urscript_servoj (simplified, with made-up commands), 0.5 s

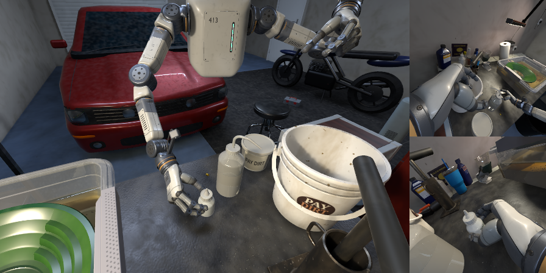R joints 44 29 -80 45 -141 -19 -85, 593 -121 45, 32 82 -46, 94 -34 5, 37, tips 16 20 124, 24 72 125, 5 73 125, -10 41 57, -22 41 52. L joints 23 67 4 121 -91 62 -125, 437 185 410, 13 -76 -64, -99 -10 -9, 36, tips 15 -12 125, 15 -82 125, 6 -44 75, -10 -40 66, -21 -39 59. Torso joints 831. Camera 913 -167 497, -81 11 -58, 12 99 2
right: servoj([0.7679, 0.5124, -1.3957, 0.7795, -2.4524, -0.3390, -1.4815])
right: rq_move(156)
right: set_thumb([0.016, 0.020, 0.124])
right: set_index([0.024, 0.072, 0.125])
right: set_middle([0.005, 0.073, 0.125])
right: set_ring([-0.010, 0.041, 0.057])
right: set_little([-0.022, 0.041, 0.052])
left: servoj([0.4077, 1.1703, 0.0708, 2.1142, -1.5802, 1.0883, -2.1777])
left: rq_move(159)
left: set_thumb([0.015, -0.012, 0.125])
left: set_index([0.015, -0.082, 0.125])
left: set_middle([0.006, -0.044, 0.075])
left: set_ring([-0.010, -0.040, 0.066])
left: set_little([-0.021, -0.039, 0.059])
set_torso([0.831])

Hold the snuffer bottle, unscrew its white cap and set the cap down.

right: servoj([0.7974, 0.6697, -1.3507, 1.0726, -2.4304, -0.1895, -1.5173])
right: rq_move(199)
right: set_thumb([0.019, 0.064, 0.106])
right: set_index([0.021, 0.049, 0.118])
right: set_middle([0.005, 0.051, 0.116])
right: set_ring([-0.011, 0.042, 0.057])
right: set_little([-0.022, 0.042, 0.051])
left: rq_move(160)
left: set_middle([0.006, -0.044, 0.074])
left: set_ring([-0.011, -0.040, 0.066])
left: set_little([-0.021, -0.039, 0.060])
